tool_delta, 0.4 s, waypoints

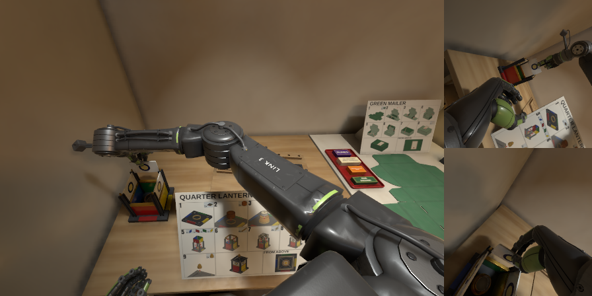R -304 462 441, 1 100 5, -3 -5 100, 0, tips 15 38 124, 24 53 125, 6 53 125, -10 43 56, -22 41 51. L -202 527 95, 62 -8 78, 74 -26 -61, 26, tips 15 -27 124, 21 -67 125, 4 -67 126, -12 -68 122, -27 -70 109. Base. Camera 679, 0 66 75, 100 0 0

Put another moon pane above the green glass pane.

R500500507t501512496i498494498m499494497r500500500l500500500 L500500500500500500499t500500500i500500500m500500500r500501500l500500500
